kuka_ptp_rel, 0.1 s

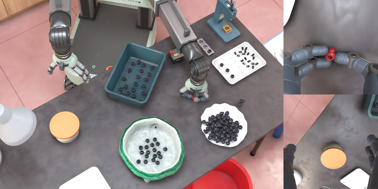R joints -18 107 260 0 -107 -72, 669 31 936, 0 0 -100, 0 100 0, 126, tips 0 -75 146, 12 74 147, -12 74 147. L joints 35 88 185 0 -88 59, 547 518 719, 1 0 -100, 7 -100 0, 6, tips 0 14 128, 12 -12 130, -12 -6 129. Torso joints 471. Camera 1510 472 2423, -48 -9 -87, -20 98 1

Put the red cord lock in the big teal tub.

R: PTP_REL {A1 -0.14, A2 -0.16, A3 0.1, A4 1.11, A5 0.14, A6 3.24}
L: PTP_REL {A1 0.04, A2 1.03, A3 -1.0, A4 0.25, A5 -1.08, A6 -0.29}
L: GRIP(0.0)
L: SET_thumb({thumb_x 0.0, thumb_y -2.1, thumb_z -2.0})
L: SET_index({index_x 0.0, index_y 2.4, index_z -1.9})
L: SET_middle({middle_x 0.0, middle_y 2.1, middle_z -1.5})
